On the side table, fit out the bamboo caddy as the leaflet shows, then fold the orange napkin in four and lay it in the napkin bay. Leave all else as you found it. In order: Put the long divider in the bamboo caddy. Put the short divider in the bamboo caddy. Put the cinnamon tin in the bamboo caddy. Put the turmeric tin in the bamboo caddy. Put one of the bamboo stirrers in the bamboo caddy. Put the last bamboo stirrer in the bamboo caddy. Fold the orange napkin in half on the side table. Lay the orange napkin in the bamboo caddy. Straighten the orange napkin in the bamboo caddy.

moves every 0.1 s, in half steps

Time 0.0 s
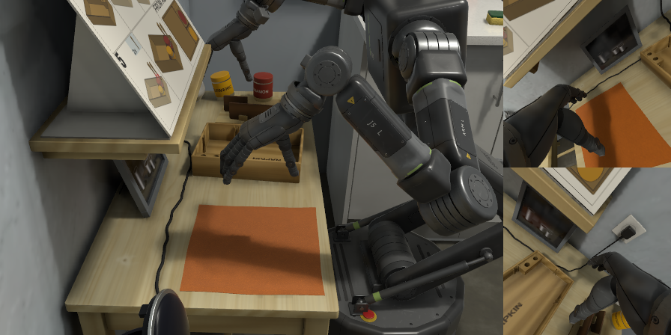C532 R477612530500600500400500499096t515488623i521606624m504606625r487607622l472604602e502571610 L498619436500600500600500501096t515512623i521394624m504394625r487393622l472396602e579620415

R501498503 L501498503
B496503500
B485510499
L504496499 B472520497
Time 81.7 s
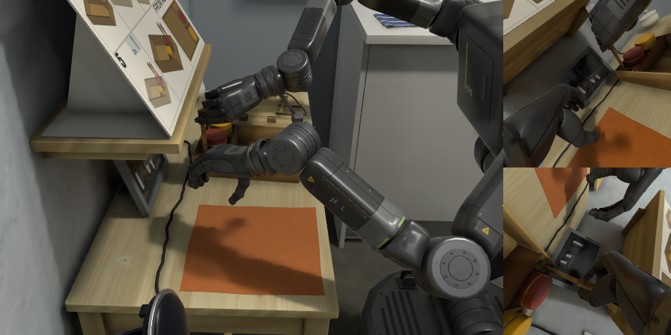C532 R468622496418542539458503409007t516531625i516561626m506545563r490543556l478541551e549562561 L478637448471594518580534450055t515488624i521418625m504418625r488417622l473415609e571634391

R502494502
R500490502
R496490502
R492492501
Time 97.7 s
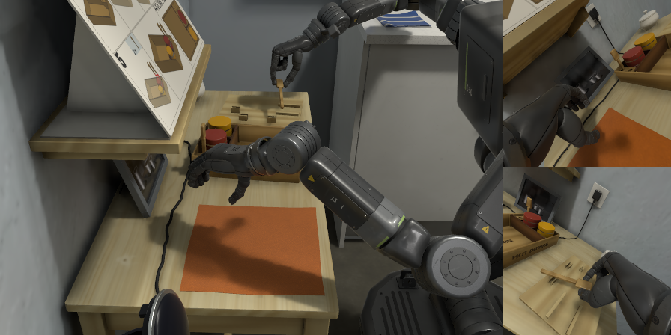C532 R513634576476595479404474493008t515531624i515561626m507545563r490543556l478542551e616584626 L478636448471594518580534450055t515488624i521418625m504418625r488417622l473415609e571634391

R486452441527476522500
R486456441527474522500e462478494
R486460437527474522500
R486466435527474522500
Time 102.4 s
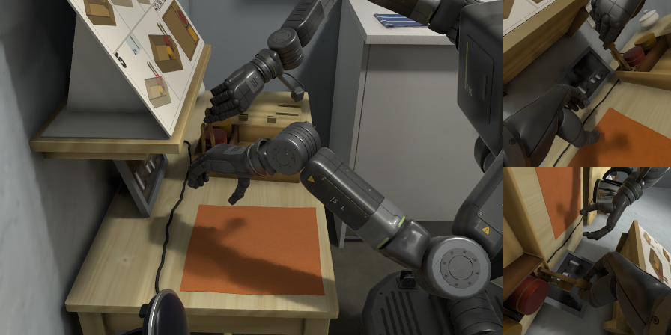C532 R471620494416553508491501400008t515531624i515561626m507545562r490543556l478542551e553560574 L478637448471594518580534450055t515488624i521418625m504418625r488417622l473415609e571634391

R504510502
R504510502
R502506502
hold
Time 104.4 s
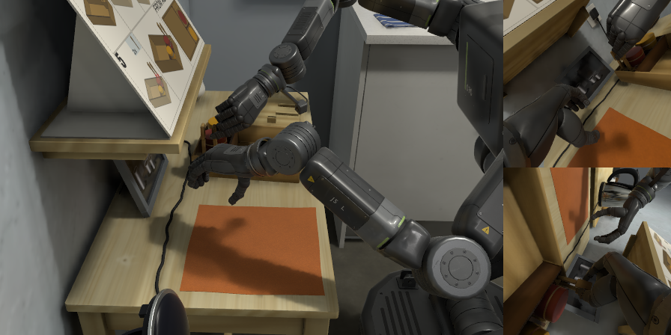C532 R474630495418557508491501400008t515530624i516561626m507545562r490543556l478542551e552567575 L478637448471594518580534450055t515488624i521418625m504418625r488417622l473415609e571634391

R502498502
R502500502t500507499i501492498
Rt500502499i500497499
Rt500499500i500501500
Ri500502500
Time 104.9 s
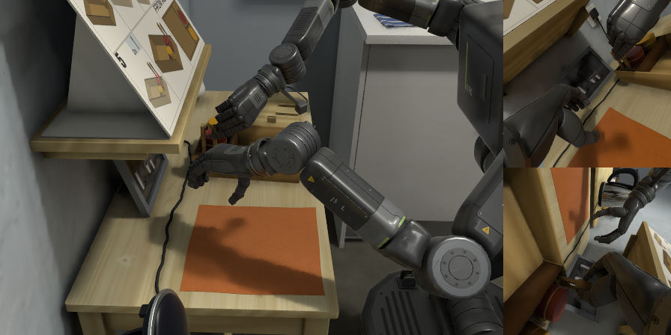C532 R474631495418557508491501400010t515529625i516562626m507545562r490543556l478542551e552567575 L478637448471594518580534450055t515488624i521418625m504418625r488417622l473415609e571634391

Rt500499500i500502500
Rt501498500i500502500
Rt500495500i499506500m500500502r500499501l500499501
Rt500496500m500497504r500499502
Rt500499500m499499506r500498506l501498505
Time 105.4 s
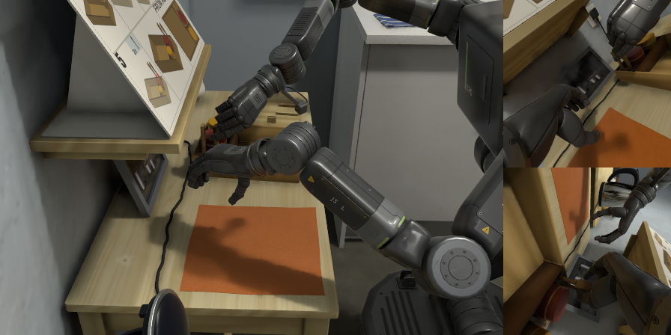C532 R474631495419557508491501400016t515525625i515568626m507545564r490542557l478541551e552567575 L478637448471594518580534450055t515488624i521418625m504418625r488417622l473415609e571634391

Rm499500506r500499504l501499504
Rm500500506r500499506l501498504
Rm500500505r500499505l500499504
R506496500m500499503l500500504
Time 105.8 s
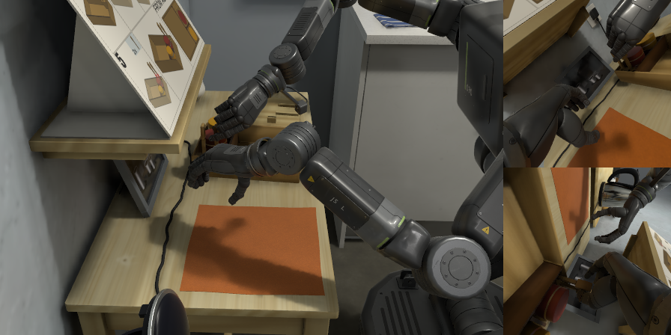C532 R474631495419557508491501400016t515525625i515569626m506543572r490541564l479539557e552567575 L478637448471594518580534450055t515488624i521418625m504418625r488417622l473415609e571634391

R518486499m500500502 L504496496500498498500
R534474498500502500500r500500501 L506496492
R545470491496508496500 L509496487498496498500
R549474483491518489500 L509498483498496496500
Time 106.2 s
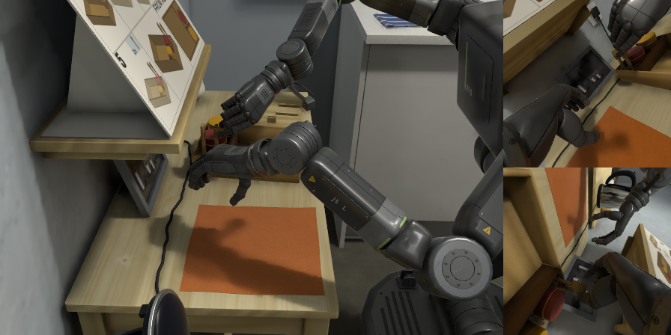C532 R479627494419558509489501401016t515525625i515569626m507543574r490540566l478539559e553564577 L479636446472594517581533451055t515488624i521418625m504418625r488417622l473415609e572634390

R542482477485526485500 L509498479496494494500
R536486474483530483500 L512498473496492494500
R532490474481532483500 L514496471496492494500
R532492474481532483500 L516498467497492492500
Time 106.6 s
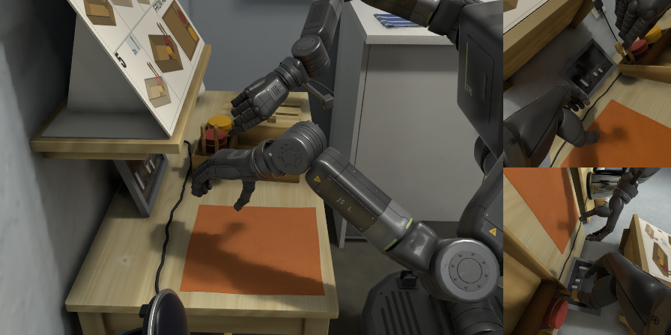C532 R487625490428568516471492405016t515525625i515569626m507543574r490540566l478539559e552563574 L481637441475596514584529455055t515488624i521418625m504418625r488417622l473415609e573633388

R532492474481532483500 L516496465497490492500
R528494474481532483500 L516498463497490492500
R524498471481532481500 L516498463497490490500
R516502469481532481500 L517498461497490490500
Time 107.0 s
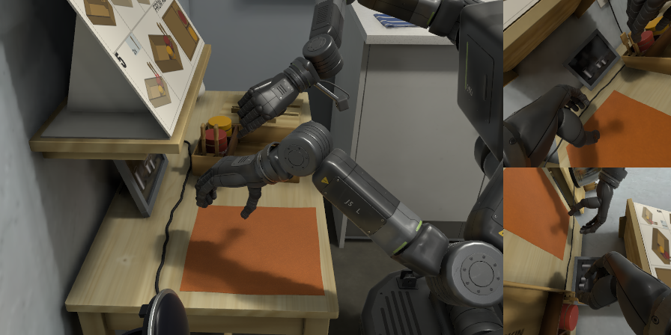C532 R492625485441578521450486415016t515525625i515569626m507543574r490540566l478539559e550564568 L484637434480597511589523460055t515488624i521418625m504418625r488417622l473415609e575631384

R510506465483532483500 L516496463497490490500
R506508464483532483500 L518496463497490492500
R506512464481532483500 L518496463497490492500
R504512466481532483500 L519498461495490490500
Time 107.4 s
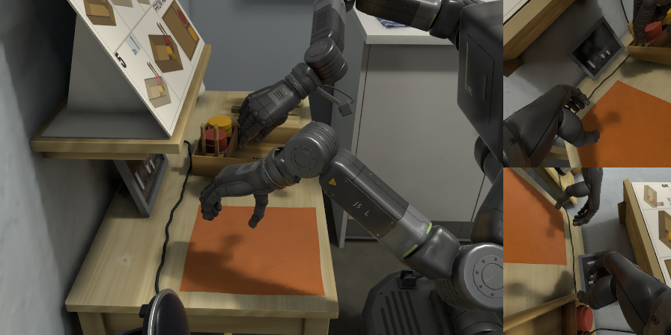C532 R494627477456587523431484429016t515525625i515569626m507543574r490540566l478539559e547567559 L487637426485599508592517465055t515488624i521418625m504418625r488417622l473415609e577629380

R504512464481530483500 L517498461495490490500
R504512464481530483500 L517496461497488490500
R504512464481532483500 L517496461497488492500
R504512466481532483500 L516496463497490492500
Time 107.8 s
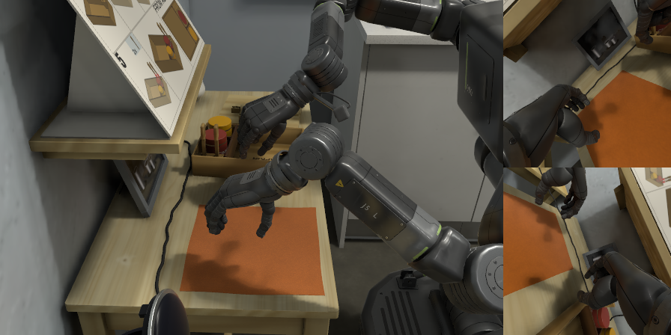C532 R495631470471594519417485447016t515525625i515569626m507543574r490540566l478539559e545571551 L490637418491599505595510472055t515488624i521418625m504418625r488417622l473415609e579627377

R502512464481532483500 L516498465495492492500
R502512466481532483500 L516496467497492492500
R504512466483532483500 L514496471497492492500
R504512466481532483500e497534456 L512496475498492494500
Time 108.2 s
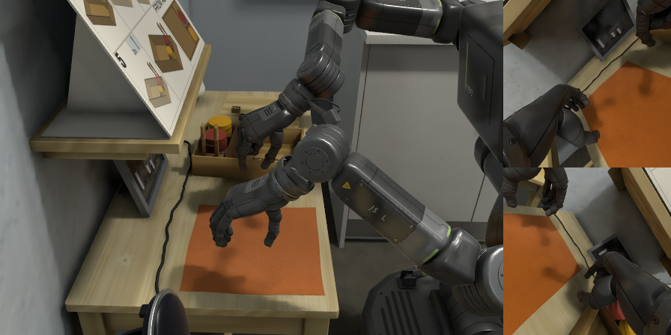C532 R496633463486598512406490468016t515525625i515569626m507543574r490540566l478539559e544575543 L493637411496600502597504477055t515488624i521418625m504418625r488417622l473415609e581625374

R506512466483530483500e498546462 L511498479498494494500
R504512470483528483500e498554464 L509498483498494496500
R504508476487522487500e502544470 L507496486498496496500
R503506484491518491500e503534480 L507496490498496498500
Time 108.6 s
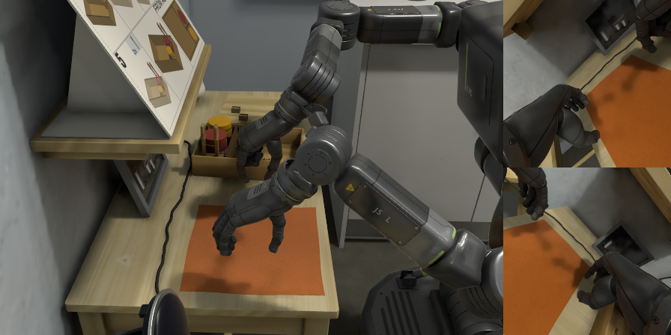C532 R497636456498600503401499486016t515525625i515569626m507543574r490540566l478539559e544584536 L495637408499600501598501481055t515488624i521418625m504418625r488417622l473415609e582624373

R503502492494510496500 L504496494498498498500
hold
hold
hold
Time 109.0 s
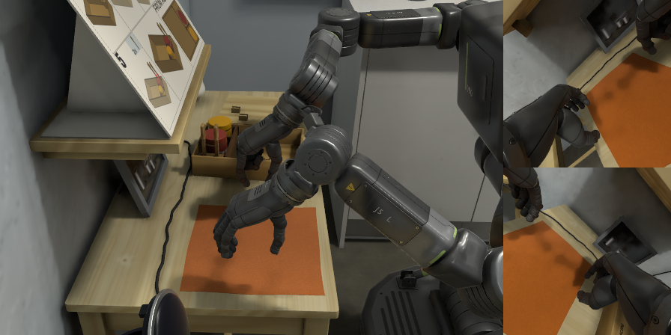C532 R497637455500600500400501491016t515525625i515569626m507543574r490540566l478539559e544586535 L495637407501600500598499482055t515488624i521418625m504418625r488417622l473415609e582623373

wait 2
Rt500496501i500505501m499500505r500500501
Rt499485502i500517502m499502520r500498512l501498506
Rt500472500i503527500m498522542r498512541l501500526
Rt500469497i503526497m498555544r497539553l497524545
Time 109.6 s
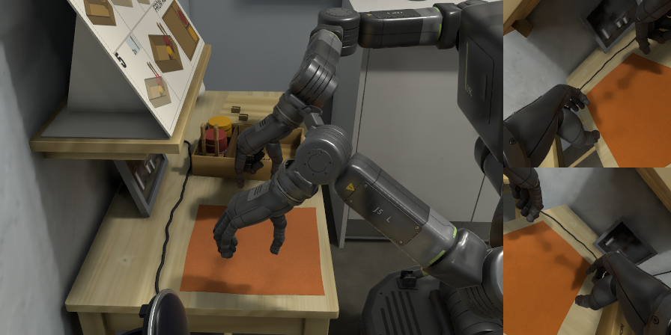C532 R497637455500600500400500490041t515511627i515586628m505546597r490538583l480536569e544586535 L495637407501600500598499482055t515488624i521418625m504418625r488417622l473415609e582623373

Rt501477496i506519496m498553528r497564539l492559537
Rm500538509r500548515l492562515
Rt500495499m500518500r500530500l496537498
Rr500512498l500512495
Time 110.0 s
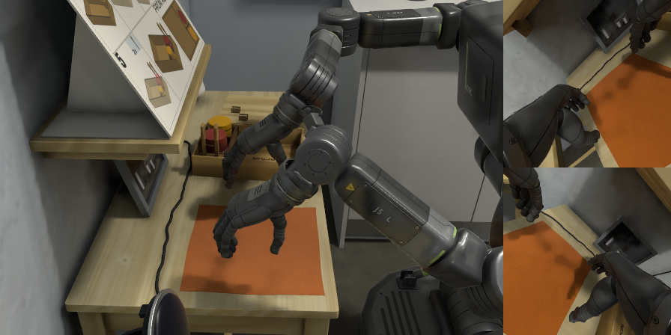C532 R497637455500600500400500490096t515489623i521605624m504601626r488598623l471596606e544586535 L495637407501600500598500482055t515488624i521418625m504418625r488417622l473415609e582624373

Rl501505497
hold
hold
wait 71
R502506502t500507502i500494502m500498500r500497500l499497502 L502508502
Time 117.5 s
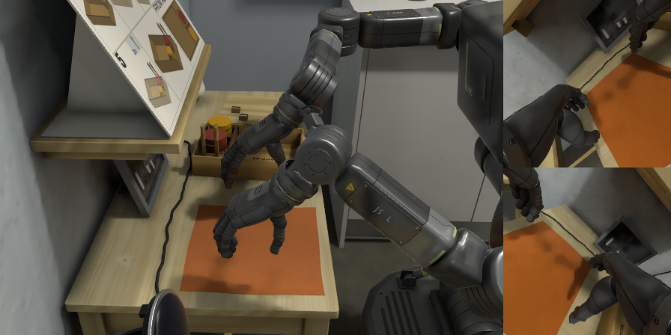C532 R497637455500600500400500490096t515487623i521605624m504607625r487607621l473602603e544586535 L495637407501600500598500482055t515488624i521418625m504418625r488417622l473415609e582623373

R502518502t500513502i500487502m500492500r500492500l500493504 L502518502
R500526502t500516501i500484501m500488500r500488500l500490505 L502526502
R500526502i500489500m500488500r500488500l500490504 L500526502
R500524502t500509499i500490499m500488500r500488500l500490502 L500526502
